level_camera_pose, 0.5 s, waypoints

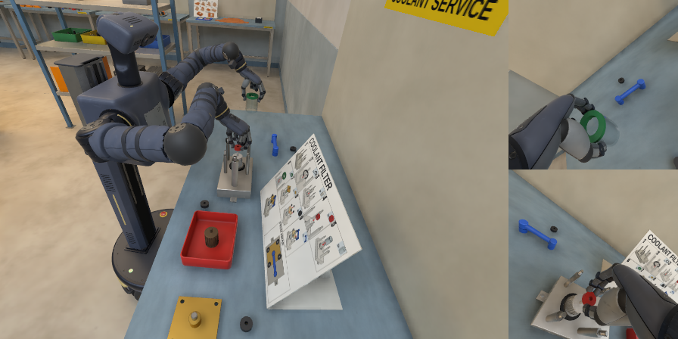R -27 507 780, 0 100 0, 99 0 -12, 20, tips 15 27 125, 24 61 126, 6 62 125, -10 43 56, -22 41 51. L 19 454 1112, 0 100 0, -100 0 4, 51, tips 15 -14 124, 24 -80 126, 6 -79 125, -10 -42 56, -22 -42 51. Base. Camera 1497, 4 62 78, 100 -6 0
R493627445500600500599500488020t500500500i500500500m500500500r500500500l500500500 L505614528500600500400500504051t500500500i500500500m500500500r500500500l500500500 B500500500

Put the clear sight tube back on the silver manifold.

R493629445500600500599500488005t503518496i498487496m500496499l501500500 L505613528500600500400500504036t501483497i499510499m500509498
